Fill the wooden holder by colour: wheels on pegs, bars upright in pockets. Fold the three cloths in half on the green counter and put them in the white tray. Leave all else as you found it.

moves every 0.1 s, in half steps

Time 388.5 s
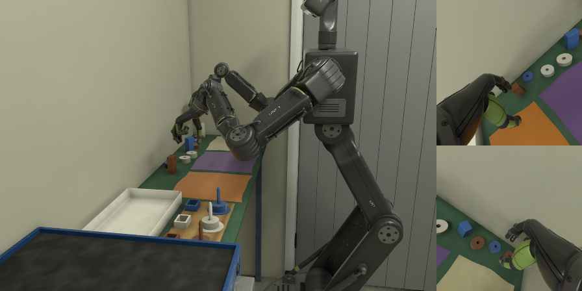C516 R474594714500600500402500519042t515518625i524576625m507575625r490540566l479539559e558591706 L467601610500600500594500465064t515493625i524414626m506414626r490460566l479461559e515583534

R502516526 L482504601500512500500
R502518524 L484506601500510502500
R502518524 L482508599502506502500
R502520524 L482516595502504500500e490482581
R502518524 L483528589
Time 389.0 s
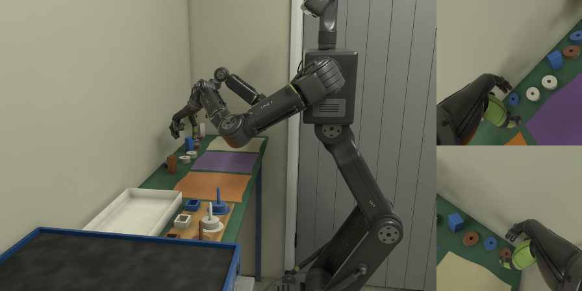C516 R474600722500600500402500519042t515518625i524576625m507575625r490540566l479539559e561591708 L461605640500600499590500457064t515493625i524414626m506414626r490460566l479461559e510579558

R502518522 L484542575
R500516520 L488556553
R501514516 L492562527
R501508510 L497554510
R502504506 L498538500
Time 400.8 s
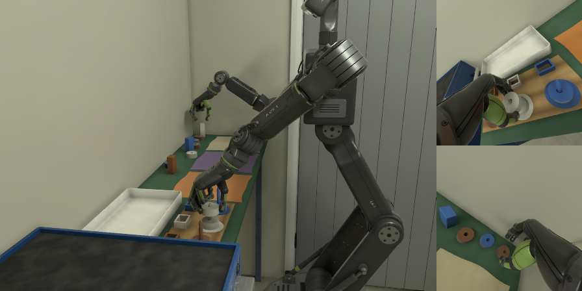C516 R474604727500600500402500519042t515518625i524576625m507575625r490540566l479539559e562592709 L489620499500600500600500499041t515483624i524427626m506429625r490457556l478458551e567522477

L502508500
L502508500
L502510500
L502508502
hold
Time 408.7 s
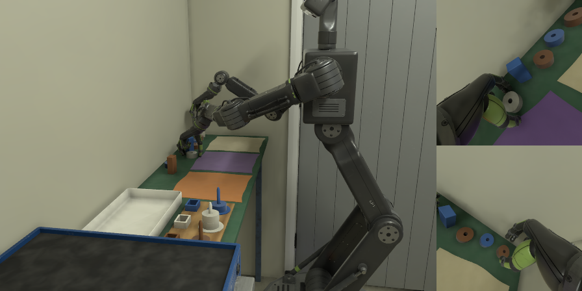C516 R474604727500600500402500519042t515518625i524576625m507575625r490540566l479539559e563592709 L464632666500600500590500456064t515493625i524413626m506414625r490459566l478460560e511571582

L502498496
hold
Lt500496500i500503500m501505500
hold
Lt500496500m500505500
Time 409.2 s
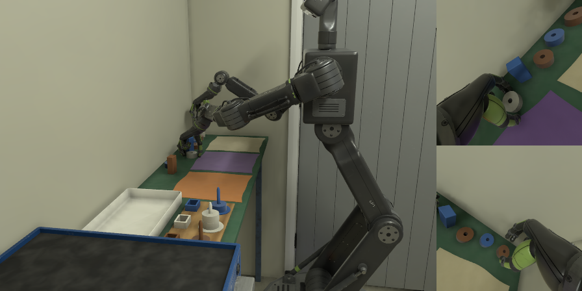C516 R474604727500600500402500519042t515518625i524576625m507575625r490540566l479539559e563592709 L464632666500600500590500456058t515490625i524416626m507418626r490459566l478460560e511571582

Lt500496500i500503500m500505500
Lt500496500i500504500m500505500
Lt500496500m500505500
Lt500496500i500504500m500506500
Lt500496500i500505500m500505500
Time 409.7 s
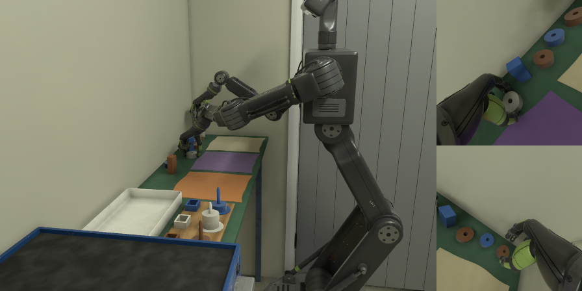C516 R474604727500600500402500519042t515518625i524576625m507575625r490540566l479539559e563592709 L464632666500600500590500456047t515484625i524421626m506425626r490459566l478460560e511571582

Lt500496500i500506500m500506500
Lt500501500i500506500m500500499
Li500507499
Lt499499499i500502499m500502499
Lt500492499i500503499m500504499r500500499
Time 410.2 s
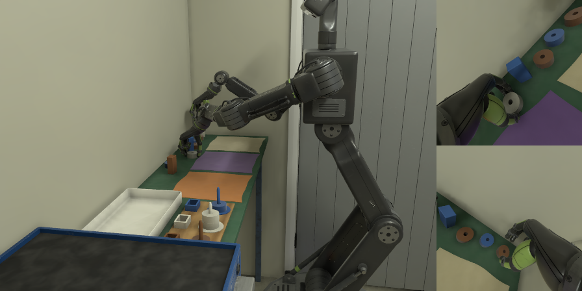C516 R474604727500600500402500519042t515518625i524576625m507575625r490540566l479539559e563592709 L464632666500600500590500456044t515486624i524427625m506427625r490459566l478460560e511571582

Lt501486498i499503499m500507499r500500497l500500498
Lt501484498i499506499m500507499l501500497
Lr500500497
Lt501486498i499507499r500500497l501499498
Ll501500498
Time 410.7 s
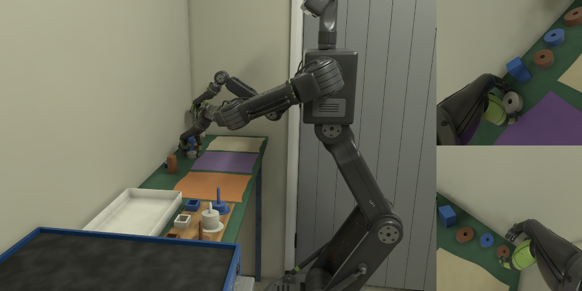C516 R474604727500600500402500519042t515518625i524576625m507575625r490540566l479539559e563592709 L465632666500600500590500456041t515483624i524427625m507427625r491459562l479460556e511571582

Lr499500497l500500498
L502494498
L502484498m499507498r500500497l500500498
L502468496
L502450494r500499498l500499498
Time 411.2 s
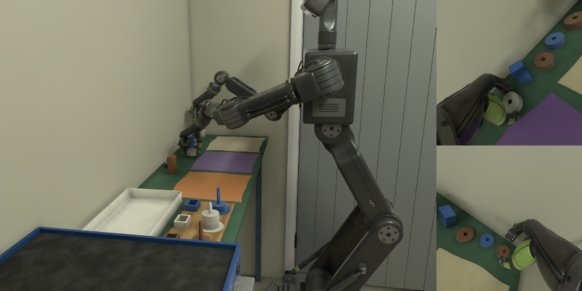C516 R474604727500600500402500519042t515518625i524576625m507575625r490540566l479539559e563592709 L465628666500600500590500456041t515484624i524427625m506428625r490460558l479460553e511570581

L503434492e483468491
L503420486e473446484
L504414476r500499499l500499498e472444474
L507416458e473456460
L511426443500498500500e476468446
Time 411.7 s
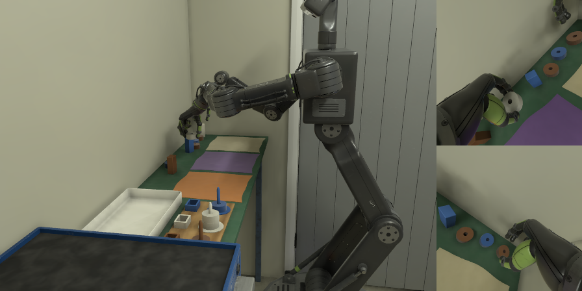C516 R474604727500600500402500519042t515518625i524576625m507575625r490540566l479539559e563592709 L466607660499600500590501457041t515484624i523427625m506428625r490458557l478458551e504559573

L510446425500496500500m500508498r499499499
L511462413500494500500
L511478407500492500500
L511486407500492500500
L514492405498490498500
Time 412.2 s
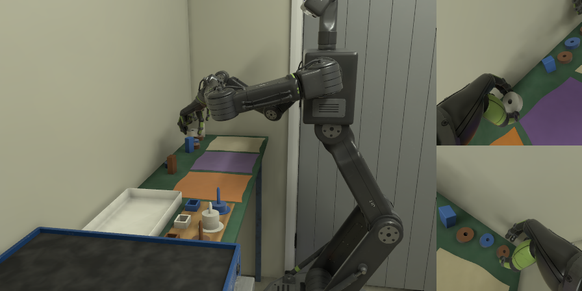C516 R474604727500600500402500519042t515518625i524576625m507575625r490540566l479539559e563592709 L468600637499600501593501463041t515484624i523427625m506428625r489457556l478458551e501556552

L514494405498490498500
L514498405498492500500
L514498405500492500500
L514496403500492500500
L516496405500492500500
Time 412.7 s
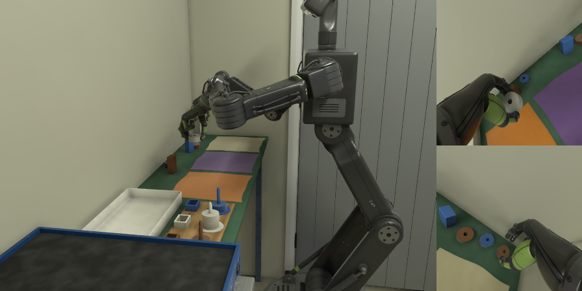C516 R474604727500600500402500519042t515518625i524576625m507575625r490540566l479539559e563592709 L472599612499600501595501470041t515484624i523427625m506428625r489457556l478458551e505558529

L515498407498492500500
L514498405498492500500
L516498405500492498500e543488419
L515498407500492498500e546482419
L515498409500492500500e550480428
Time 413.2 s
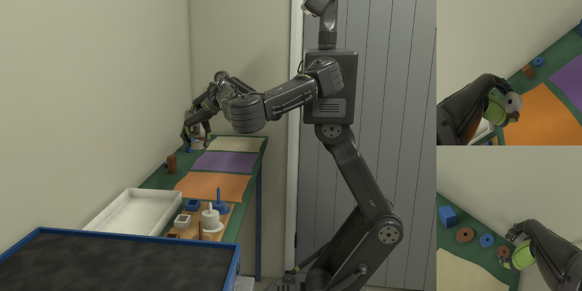C516 R474604727500600500402500519042t515518625i524576625m507575625r490540566l479539559e563592709 L476599587500600501597500477041t515484624i523427625m506428625r489457556l478458551e516555507

L515500407498492500500
L515498407498492500500
L515498407500492500500
L515498407500492500500
L513498409500492500500
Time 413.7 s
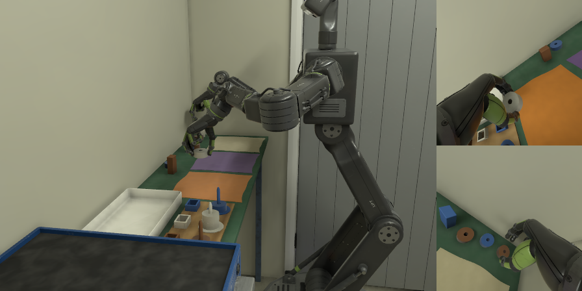C516 R474604727500600500402500519042t515518625i524576625m507575625r490540566l479539559e563592709 L480599562500600500599500485041t515484624i523427625m506428625r489457556l478458551e534550489

L513500407498492500500
L515500407498492500500
L515502409500492500500
L515502411500492500500
L515502409500490500500
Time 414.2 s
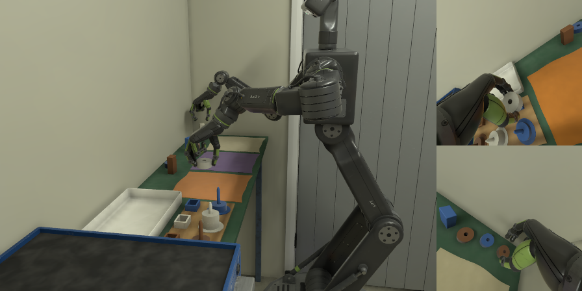C516 R474604727500600500402500519042t515518625i524576625m507575625r490540566l479539559e563592709 L484600537500600500600500492041t515484624i523427625m506428625r489457556l478458551e556541478

L515504409500490500500
L513506409500492500500
L513506409500492500500t500486498i500506499m500508497
L515508409e558476497
L515512413e552482498
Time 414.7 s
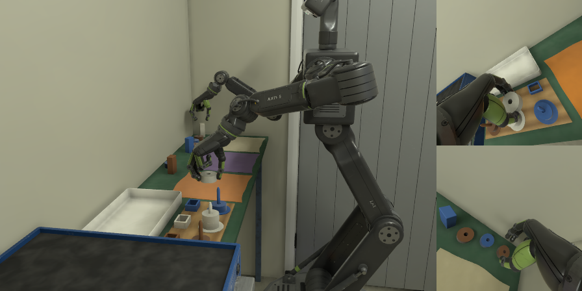C516 R474604727500600500402500519042t515518625i524576625m507575625r490540566l479539559e562592709 L488603513500600500600500499041t515484624i524427625m506428625r489457556l478458551e574532475

L512514423
L511516437
L508516454
L507514468
L503508484
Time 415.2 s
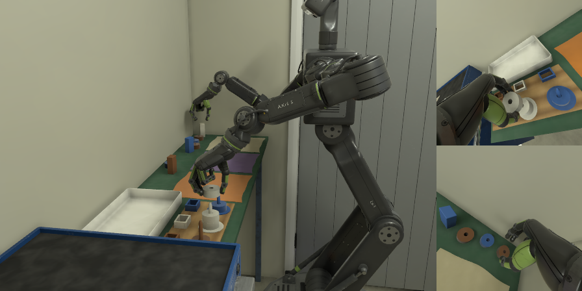C516 R474604727500600500402500519042t515518625i524576625m507575625r490540566l479539559e562592709 L490607499500600500600500499041t515484624i524427625m506428625r489457556l478458551e581529475

L502500496
hold
hold
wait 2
L504498504
L504498506
